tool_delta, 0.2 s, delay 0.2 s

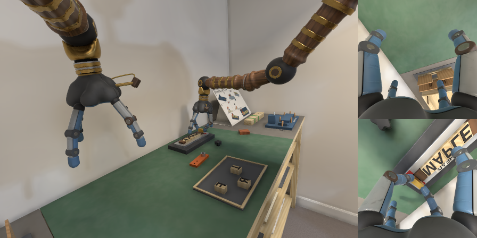R 111 335 1027, -14 99 -2, -72 -9 69, 30, tips 0 -25 178, 115 0 177, 0 25 177, -116 0 177. L -219 153 452, 1 100 9, 94 2 -34, 195, tips 0 110 179, 110 0 179, 0 -110 179, -110 0 179. Base. Camera 401, -2 25 97, 100 10 0

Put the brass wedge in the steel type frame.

R499499505500500500486t500513493i501500500m500481490r500500500 L500500500 B500500500
